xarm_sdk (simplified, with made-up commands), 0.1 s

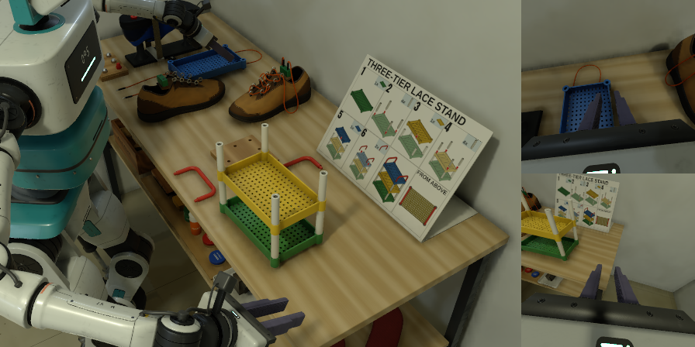R 587 -444 162, 61 60 -53, 70 -71 0, 30. L 367 653 73, 54 39 -74, 58 -82 -1, 30. Camera 577 -1042 979, -5 77 -64, 100 5 -1
right.set_servo_cartesian([587.5, -444.3, 161.9, 179.9, -58.3, 44.7])
right.set_gripper_position(201)
left.set_servo_cartesian([367.0, 652.6, 73.5, -179.6, -42.0, 35.1])
left.set_gripper_position(196)

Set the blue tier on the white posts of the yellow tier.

right.set_servo_cartesian([587.4, -444.4, 161.6, 179.9, -58.3, 44.8])
left.set_servo_cartesian([369.8, 654.7, 61.5, -179.6, -42.0, 35.0])
